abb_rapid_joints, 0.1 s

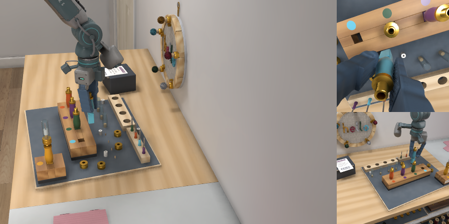R joints -22 38 106 1 35 41, 528 207 140, 1 1 -100, 33 94 1, 22. Torso joints 249. Base. Camera 625 -1000 822, 11 86 -51, 99 -10 4
MoveAbsJ [-22.3,38.0,106.2,1.0,35.1,41.1], vmax, fine, tool0;
g_MoveTo 22.1;
Set_torso [248.8];
Set_base [0.0,0.0,0.0];

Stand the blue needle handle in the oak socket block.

MoveAbsJ [-19.4,36.0,111.1,0.5,32.4,38.6], vmax, fine, tool0;
g_MoveTo 0.1;
Set_base [0.0,0.1,0.0];
